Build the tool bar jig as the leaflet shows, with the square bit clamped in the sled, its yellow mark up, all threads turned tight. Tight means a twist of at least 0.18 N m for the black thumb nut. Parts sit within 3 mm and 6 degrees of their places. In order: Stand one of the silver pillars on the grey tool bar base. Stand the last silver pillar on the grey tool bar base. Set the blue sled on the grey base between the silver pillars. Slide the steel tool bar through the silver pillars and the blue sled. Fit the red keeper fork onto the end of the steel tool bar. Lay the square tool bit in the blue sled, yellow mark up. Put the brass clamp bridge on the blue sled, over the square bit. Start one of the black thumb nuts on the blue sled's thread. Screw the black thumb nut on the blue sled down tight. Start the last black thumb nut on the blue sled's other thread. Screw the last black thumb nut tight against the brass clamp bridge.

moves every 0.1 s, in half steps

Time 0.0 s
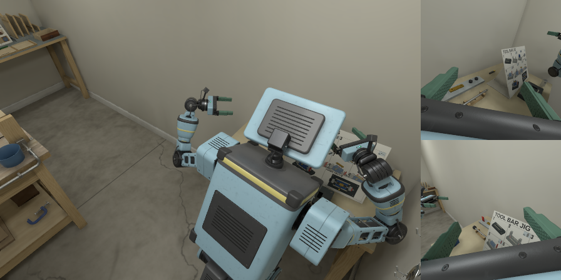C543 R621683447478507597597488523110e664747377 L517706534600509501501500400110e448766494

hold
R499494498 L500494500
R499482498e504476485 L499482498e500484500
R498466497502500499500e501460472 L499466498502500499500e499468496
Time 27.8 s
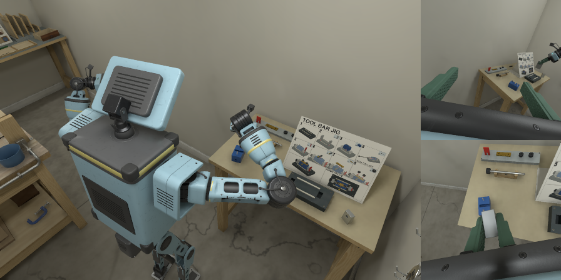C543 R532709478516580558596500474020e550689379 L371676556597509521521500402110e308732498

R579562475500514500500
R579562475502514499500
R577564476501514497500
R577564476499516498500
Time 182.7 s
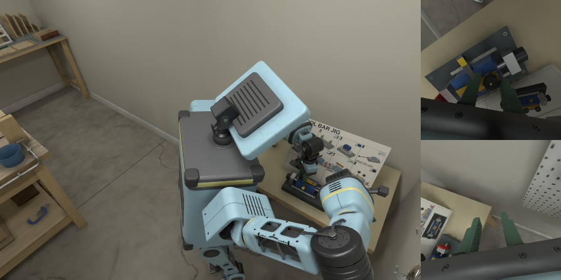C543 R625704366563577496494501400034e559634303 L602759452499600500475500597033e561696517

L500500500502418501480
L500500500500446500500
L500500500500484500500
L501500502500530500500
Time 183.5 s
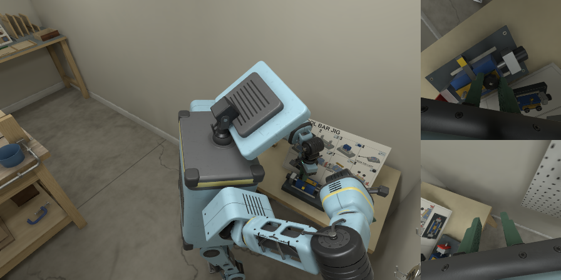C543 R625704366563577496494501400034e559634303 L602759452499600500493500600025e562696517

L500500500500556500500
L500500500499532502500
L500500500499512502500
L500500500500502500500
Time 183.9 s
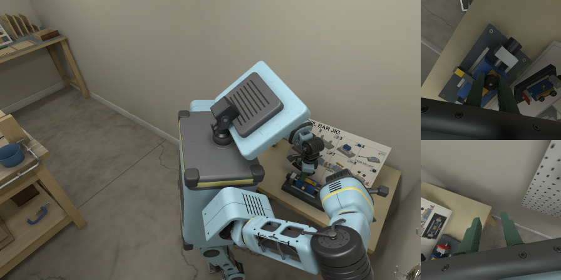C543 R625704366563577496494501400034e559634303 L602759452499600500520500598023e562696517

hold
hold
L500500500500508500500
L500500500500516500500
L500500500500514500500
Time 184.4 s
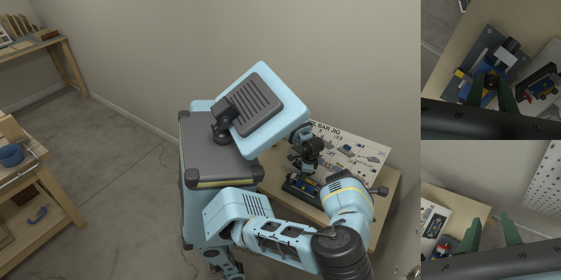C543 R625704366563577496494501400034e559634303 L602759452499600500525500597023e562696517

hold
hold
L500500500500502500513
hold
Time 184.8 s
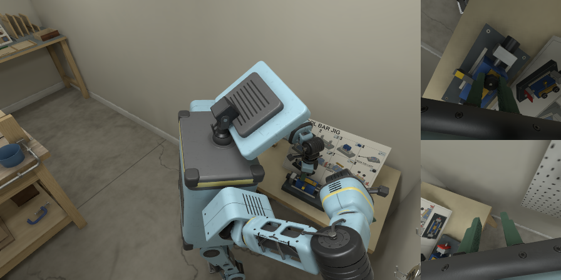C543 R625704366563577496494501400034e559634303 L602759452499600500527500596028e562696517

hold
hold
L500498500
L500484500
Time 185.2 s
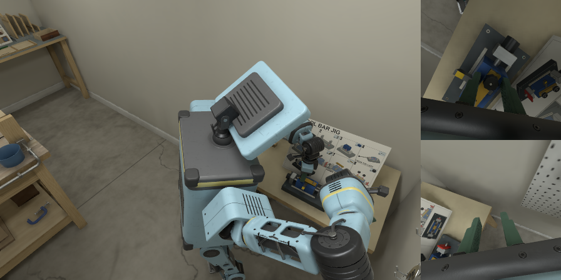C543 R625704366563577496494501400034e559634303 L602758452498600500528500596036e562696517

L499468502
L496448515
L489436532
L480434555500496500500
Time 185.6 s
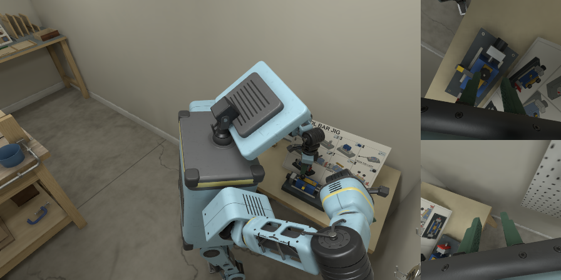C543 R625704366563577497494501400034e559634303 L600746457499600500527500596036e560690520

L475436572500492500503
L474440582500488500500e449464562
L477448585502486501504e445466561
L478454589502484501500
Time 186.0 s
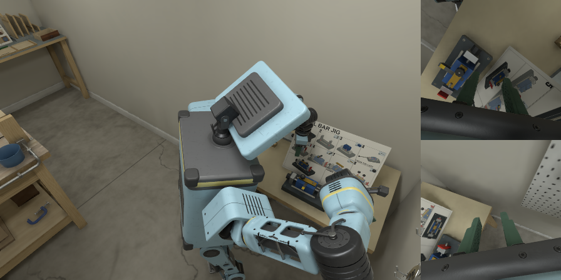C543 R625704366563577497494501400034e559634303 L594734475499600500518500598041e549683534

L479458592502482501500
L483460595500482500500
L486466598499480502503
L490470599501480502500
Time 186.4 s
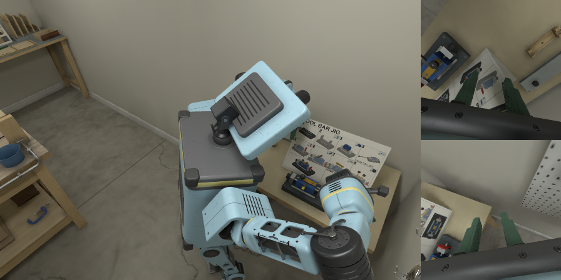C543 R625704366563577497494501400034e559634303 L591725496499600500503500600044e535680545

L492476600502480501500
L496484601500478500500
L501490602500478500503e452496521
L508502602502480501500e463496514
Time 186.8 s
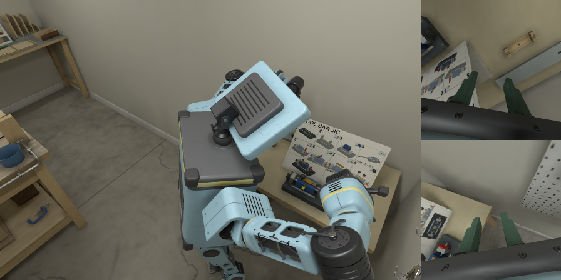C543 R625704366563577497494501400034e559634303 L590722519499600499487501599047e523680551

L515512600502480501500
L522528596502478501500
L529544588502478501500
L537560573501480498500
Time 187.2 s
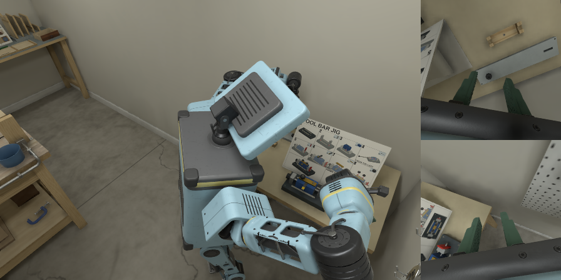C543 R625704366563577496494501400034e559634303 L595729540498600500471500596047e520681552

L544572557501480498500
L549584539502482501500
L550590523502482501500
L549594510501482498500
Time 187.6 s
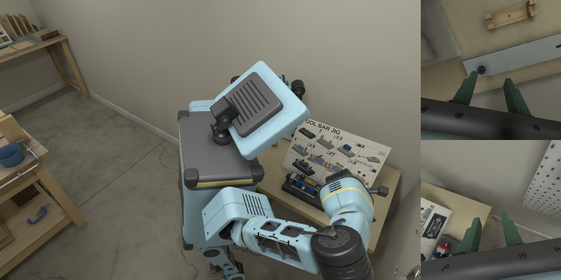C543 R625704366563577496494501400034e559634303 L605748548498600500458499591047e528687549

L546594499501484498500
L540588491501490498500
L535580487501494498500
L524560488501496498500e529520479
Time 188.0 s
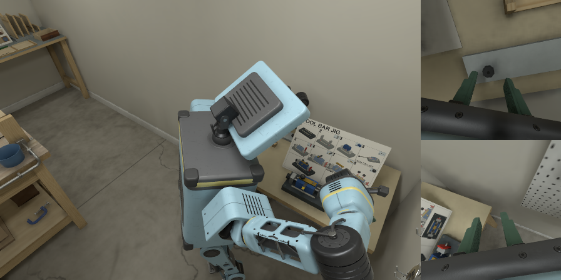C543 R625704366563577496494501400034e559634303 L613766547498600500451499587047e537696542

L513540491500498500500
L503522497500498500500
L501512498
hold
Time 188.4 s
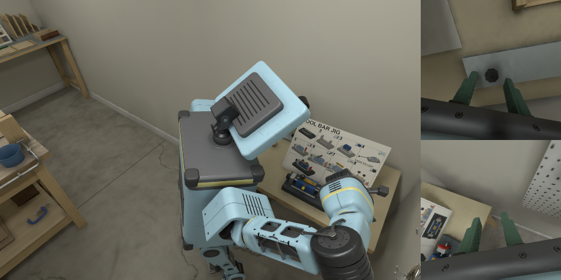C543 R625704366563577497494501400034e559634303 L614771546499600500450499587047e540697540

hold
hold
hold
L499510502501500498500
L499522504
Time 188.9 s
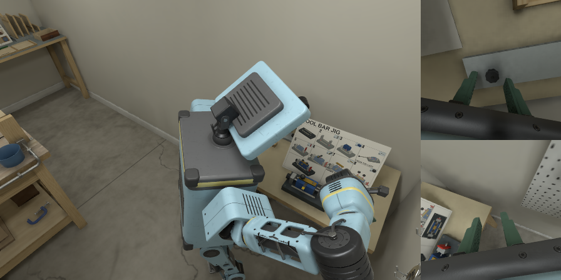C543 R625704366563577497494501400034e559634303 L614772546499600500450500587047e540698540

L499528504501502498500
L499526502
L500522500
L500514500
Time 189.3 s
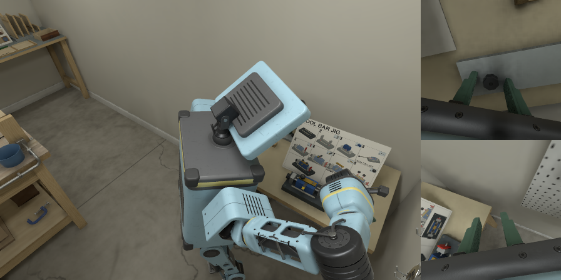C543 R625704366563577496494501400034e559634303 L613777547500600500451500587046e540700540

L500506500500500500503
hold
hold
L501508498500500500460
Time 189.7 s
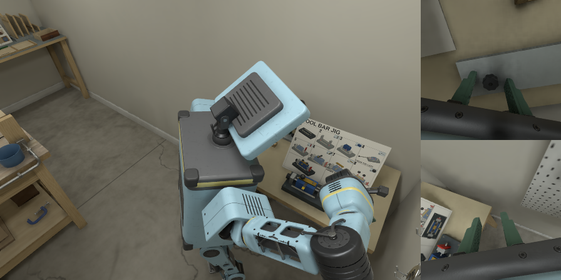C543 R624704366563577497494501400034e559634303 L613777547500600500451500587049e540700539

L500508500500500500460
L500508500500500500460
L500508500500500500465
hold
